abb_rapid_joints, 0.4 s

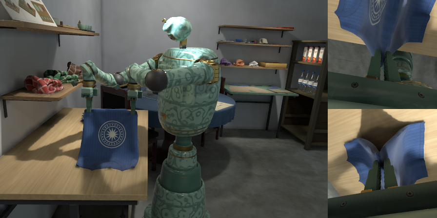R joints 69 12 -50 75 110 -142 -48, 545 -90 1036, 2 4 -100, -48 -87 -5, 8. L joints 91 16 -91 116 121 -112 107, 343 18 1034, 2 3 -100, -48 -88 -3, 8. Torso joints 388. Base. Camera 815 1195 1397, -47 -84 -26, -88 47 5
T_ROB_R: MoveAbsJ [68.8,11.7,-50.2,75.5,109.9,-141.7,-48.3], vmax, fine, tool0;
T_ROB_R: g_MoveTo 7.9;
T_ROB_L: MoveAbsJ [90.6,16.3,-90.8,115.6,121.1,-111.7,107.3], vmax, fine, tool0;
T_ROB_L: g_MoveTo 8.1;
Set_torso [388.4];
Set_base [0.0,0.0,0.0];

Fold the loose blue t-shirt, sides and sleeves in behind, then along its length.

T_ROB_R: MoveAbsJ [74.7,14.4,-54.2,77.1,117.4,-141.2,-44.4], vmax, fine, tool0;
T_ROB_R: g_MoveTo 5.5;
T_ROB_L: MoveAbsJ [96.5,16.0,-89.7,115.9,127.8,-113.4,107.9], vmax, fine, tool0;
T_ROB_L: g_MoveTo 5.0;
Set_base [0.1,0.0,0.0];
